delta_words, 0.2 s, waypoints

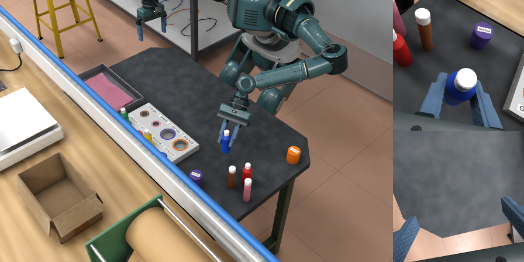R -201 1047 1641, 0 99 -12, -75 -8 -65, 110. L 87 1114 1065, -34 71 -61, -88 0 48, 31. Base. Camera 1212, -1 71 71, 100 1 0

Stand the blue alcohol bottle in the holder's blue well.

R right 0 L left 35 up 1 away 7 cw 4 close 2 B500500500
